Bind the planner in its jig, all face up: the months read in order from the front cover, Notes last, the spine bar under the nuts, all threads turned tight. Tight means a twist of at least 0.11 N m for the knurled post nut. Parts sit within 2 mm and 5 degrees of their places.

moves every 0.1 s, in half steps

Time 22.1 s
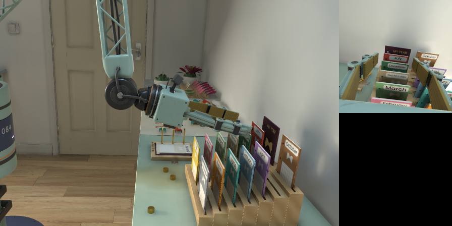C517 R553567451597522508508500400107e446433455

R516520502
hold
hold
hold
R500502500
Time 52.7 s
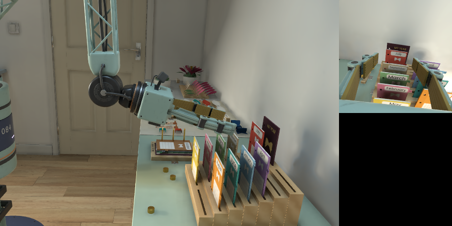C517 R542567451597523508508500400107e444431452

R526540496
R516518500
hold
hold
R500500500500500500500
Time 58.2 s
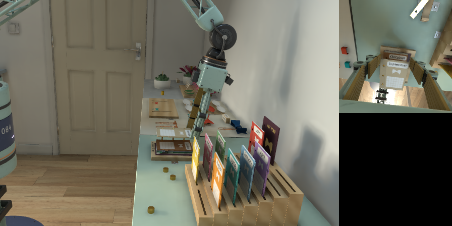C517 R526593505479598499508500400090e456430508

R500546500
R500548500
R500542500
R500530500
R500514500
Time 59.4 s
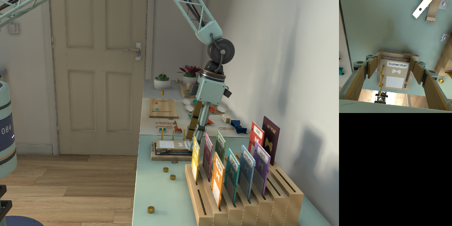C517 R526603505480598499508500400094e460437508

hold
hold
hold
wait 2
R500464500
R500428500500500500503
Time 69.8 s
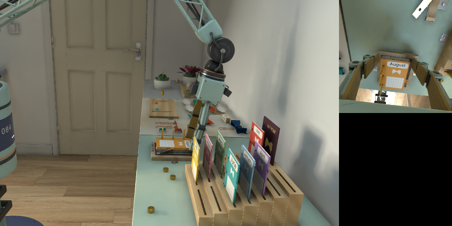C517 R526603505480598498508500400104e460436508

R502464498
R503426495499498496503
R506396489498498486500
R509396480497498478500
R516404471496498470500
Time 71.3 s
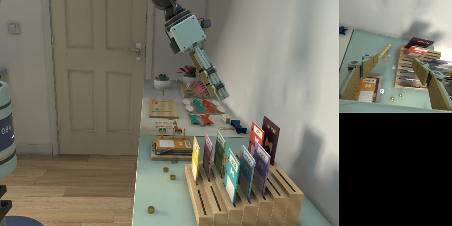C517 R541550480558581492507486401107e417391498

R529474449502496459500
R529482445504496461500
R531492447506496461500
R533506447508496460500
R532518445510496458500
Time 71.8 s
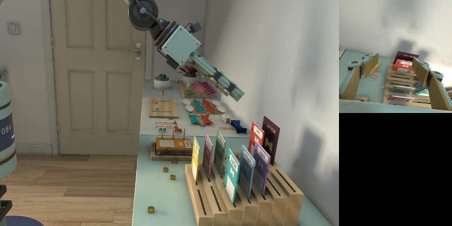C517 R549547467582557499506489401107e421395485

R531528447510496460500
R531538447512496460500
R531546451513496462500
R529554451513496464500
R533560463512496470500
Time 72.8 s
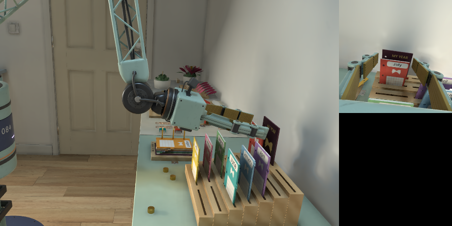C517 R563567452597521508509500400107e449436458

hold
R500500500500500500473
hold
hold
hold
hold
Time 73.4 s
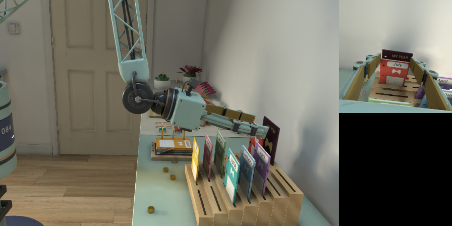C517 R563567452597521508509500400091e450436458

hold
R500498500
R500472500
R500436502
R494412511497502507500
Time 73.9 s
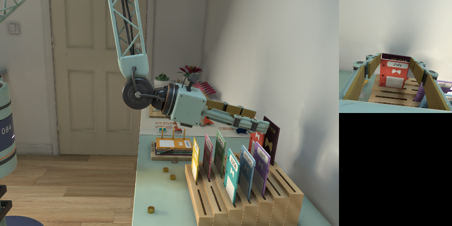C517 R564561452598520508508500400090e447431459

R485412520492504515500
R478416531489506522500
R475424538488506528500
R470432545488506532500
R464438548487506534500
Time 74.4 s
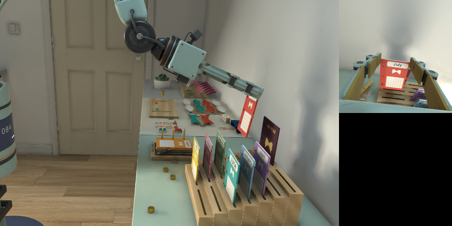C517 R558540460592538502505493400090e428403476

R461446554487506538500
R462462556490506540500
R462476556492506542500
R463494554494506543500
R465508552496506543500
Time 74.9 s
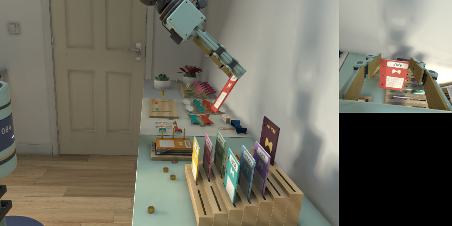C517 R548531474574567493504486401090e409385494

R468522547496504539500
R472528542499502536500
R472540544501502536500
R471552549502502540500
R472558544502502540500
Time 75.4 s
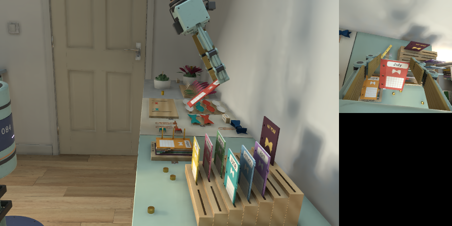C517 R540538485550586491506486401090e412386502

R473566540502502542500
R475572540504502540500
R475580538504502540500
R475584534506502540500
R475588536508502541500
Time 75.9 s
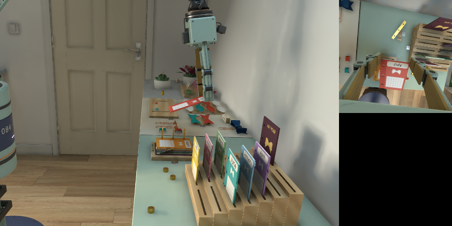C517 R532557496513599493508492401090e429400506

R477592536508502541500
R477596534506502540500
R480594527505500534500
R486588518505500523500
R493572509504500512500
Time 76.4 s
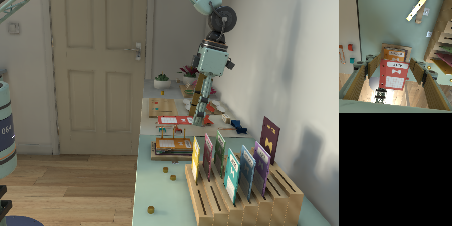C517 R527581504481598497508499400090e451423508

R498554502
R498532500
hold
R500502500
hold
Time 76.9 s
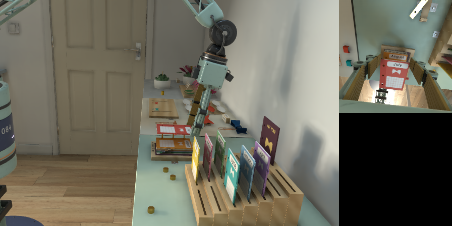C517 R526588505480598498508500400090e455428508

hold
R500508500
R500516500
R500524500
R500528500
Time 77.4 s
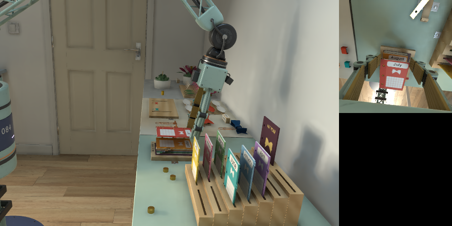C517 R526592505479598498508500400090e456430508

R500538500
R500544500
R500538500
R500526500
R500512500
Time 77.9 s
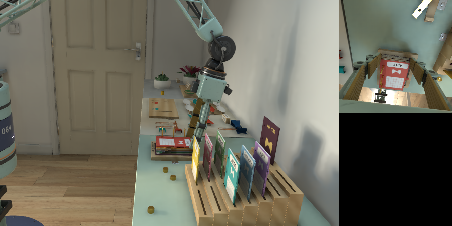C517 R526601505479598498508500400090e460435508

hold
hold
R500500500500500500513
hold
hold
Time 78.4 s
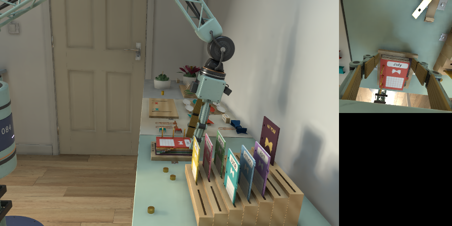C517 R526601505480598498508500400104e460435508

hold
hold
hold
R500466500
R500430500
R499400496500500498503
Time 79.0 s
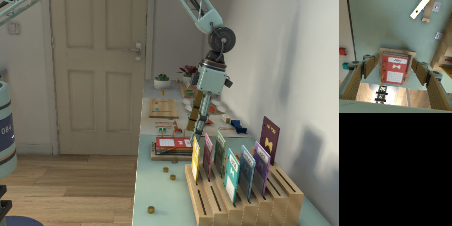C517 R526592505480598498508500400104e457431508

R502402488497500494500
R503414465496498484500
R504432447492496473500
R506454432491496467500
R506468432491496463500
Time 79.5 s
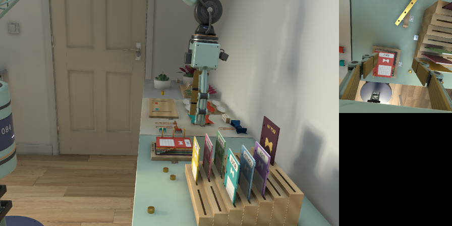C517 R527574493501600493510493401107e441411505

R508478428493494463500
R506478428493494463500
R508478426495494462500
R507480424494496460500
R507484422497496462500
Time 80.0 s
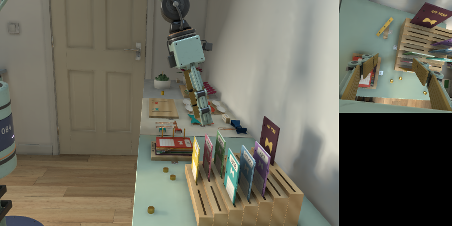C517 R529568473535593489511484402107e427399495

R506486426499496464500
R505490435500496470500
R505492449503498475500
R508492454503498479500
R507492450503498479500
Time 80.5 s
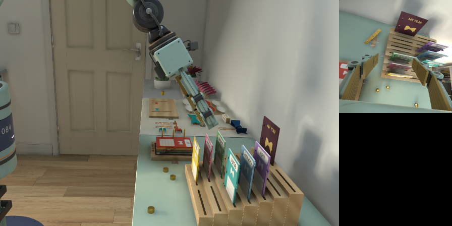C517 R530566460555583491510483402107e422397484

R506494441504498471500
R508496428507498465500
R507500420509498462500
R507502424511498462500
R505504424511498462500
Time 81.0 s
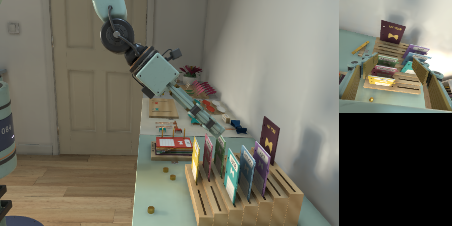C517 R532565441578562498507488401107e423403465

R505506424513498462500
R506508426513496462500
R506510430513496462500
R506512432514496460500
R509516438513498462500
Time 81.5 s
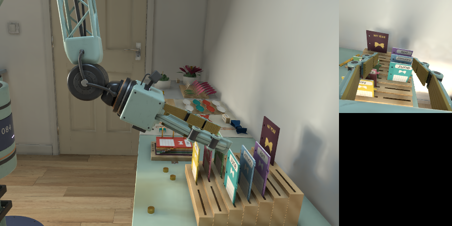C517 R534567422594534506507497400107e428422438

R519530451510498468500
R530540471507498477500
R532542485
R526528496
R512512500
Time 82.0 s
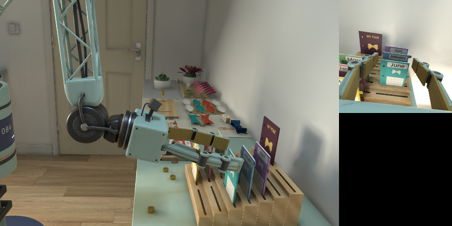C517 R540575417597521509509500400107e435441426

R504508499
R500502500
hold
hold
R500500500500500500473
hold
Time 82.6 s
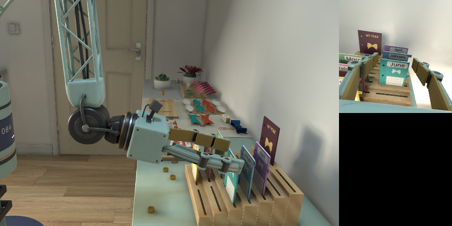C517 R540575417597521508508500400107e436442426

hold
hold
hold
hold
hold
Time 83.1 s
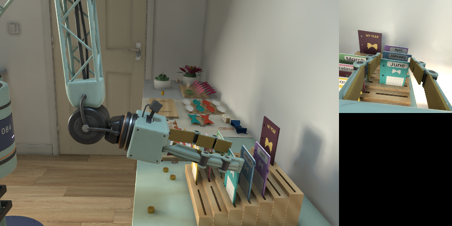C517 R540575417597521508508500400090e436442426

R500478500
R500444500
R499412504498500502500
R499396508497500505500
R498392516495502507500
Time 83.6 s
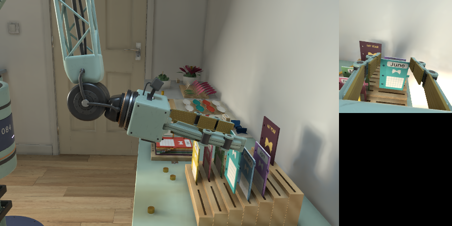C517 R540559418597522508508499400090e429428432

R495394525494504511500
R495402537490506516500
R495410547489506520500
R494422555487506524500
R491432566486506526500
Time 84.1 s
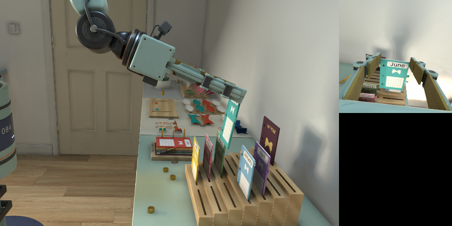C517 R539535428593536501504492400090e414399455

R489442576484508531500
R488452583485508535500
R487462589487508538500
R487476589490508540500
R486492587492506540500
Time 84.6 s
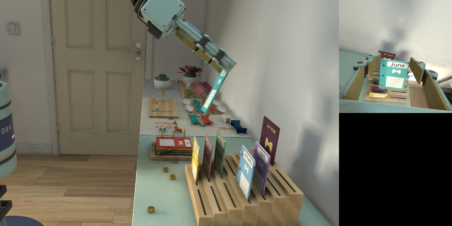C517 R535523449578561489502481402090e398381483

R491506576495504535500
R493514564498504529500
R492522558500504528500
R489534566501504532500
R488544574503502536500
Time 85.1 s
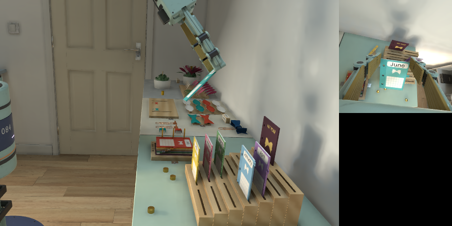C517 R533526465559579485503479402090e399379496

R488552574506502540500
R490560572506502540500
R491566566506502540500
R491570562507502537500
R490574560509502537500
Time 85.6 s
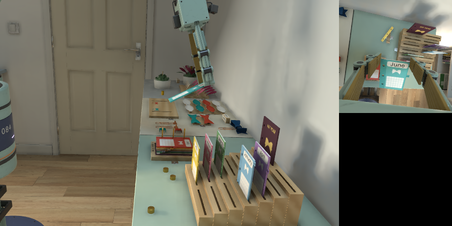C517 R529542485525596487507485401090e415389503

R492580558510502539500
R494584555510502539500
R494588553509502537500
R491590550509502533500
R492592542508502529500
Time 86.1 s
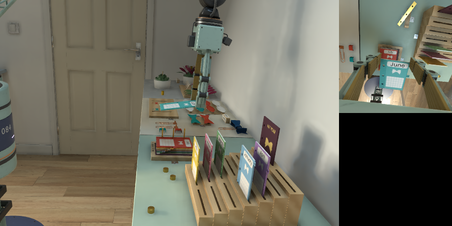C517 R527564500491599494509495401090e439409508

R494588529507502521500
R497582519506502513500
R497572510505500505500
R499562504
R498548500
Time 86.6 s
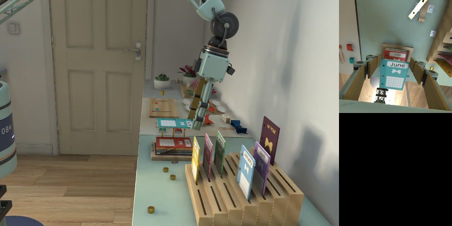C517 R526584505479598498508500400090e453426508

R500534500
R502516500
R500504500500500500500
hold
hold
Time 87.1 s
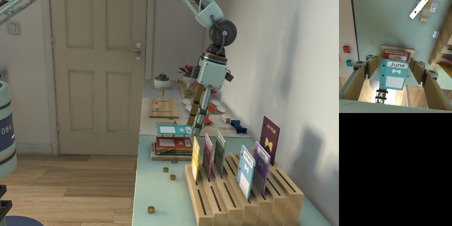C517 R526589505480598498508500400090e455428508

R500508500
R500520500
R500536500
R500546500
R502546500
